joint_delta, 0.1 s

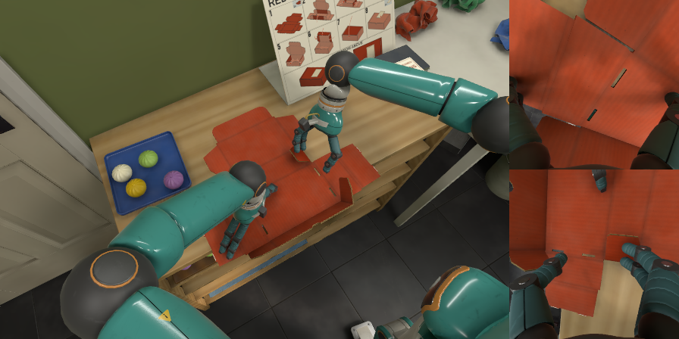R joints 89 17 -67 36 101 -86 19, 550 13 856, -26 29 -92, 94 29 -17, 79, tips 0 -49 145, 12 48 147, -12 47 147. L joints 95 58 -106 98 -90 57 3, 469 219 797, 1 2 -100, 54 -84 -1, 126, tips 0 102 125, 12 -103 128, -12 -103 128. Torso joints 469. Base. Camera 217 269 1531, 46 -13 -88, -36 -93 -5

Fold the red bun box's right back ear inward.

R509469494453492499480501t500500500i500500500m500500500 L490499501492506491489500t500497503i500502502m500505504 B500500500
